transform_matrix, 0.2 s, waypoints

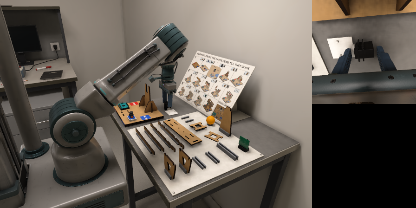R 541 330 902, 0 0 -100, 1 100 0, 50. Base. Camera 63 -554 1370, 38 82 -43, 90 -43 -1
matrix: -1.000 0.014 0.004 0.541 0.014 1.000 0.001 0.330 -0.004 0.001 -1.000 0.902; gripper: 0.050
base: 0.000 0.000 0.000

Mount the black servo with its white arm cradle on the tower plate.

matrix: -1.000 0.013 0.000 0.541 0.013 1.000 0.004 0.330 0.000 0.004 -1.000 0.897
